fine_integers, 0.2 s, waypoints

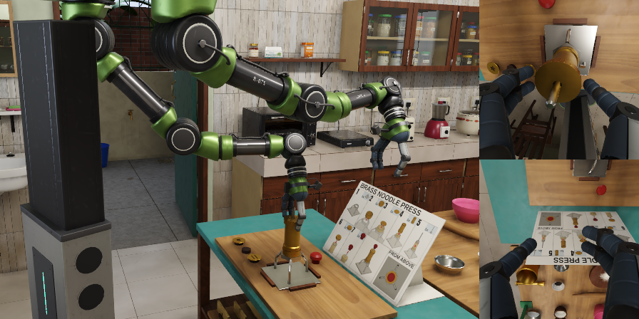R 725 -376 408, -11 4 -99, 28 96 1, 61, tips 0 -40 145, 12 39 146, -12 38 146. L 552 -162 221, 7 14 -99, -45 -88 -16, 67, tips 0 43 145, 12 -42 147, -12 -42 147. Base. Camera -526 -1037 774, 67 70 -25, 73 -69 2
72505,-37623,40815,-4213,-29919,-410,6130,0,-3993,14509,1152,3889,14628,-1151,3806,14604,55188,-16165,22111,-29029,6999,-467,6738,0,4257,14529,1151,-4213,14694,-1152,-4170,14696,0,0,0

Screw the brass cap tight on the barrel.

72500,-37522,40851,-4205,-29975,-342,6188,0,-4056,14509,1152,3925,14631,-1152,3821,14606,55095,-16128,22199,-29026,7035,-490,6833,0,4325,14528,1151,-4168,14696,-1151,-4136,14698,-5,7,0
